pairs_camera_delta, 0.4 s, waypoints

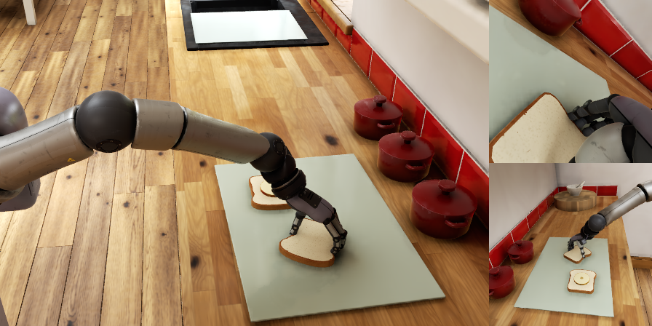R 136 140 1073, 2 82 57, 91 22 -35, 76, tips 13 -6 105, 18 83 106, 3 83 105, -11 80 102. Camera 711, 1 -85 -53

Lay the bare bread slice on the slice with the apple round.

position x=+0 y=+3 z=+2 rotation rx=-0.1 ry=-0.1 rz=-0.1 grip=-12 thumb thumb_x=+0 thumb_y=+6 thumb_z=+1 index index_x=+0 index_y=-5 index_z=+1 middle middle_x=+0 middle_y=-3 middle_z=+0 ring ring_x=+0 ring_y=-4 ring_z=+0
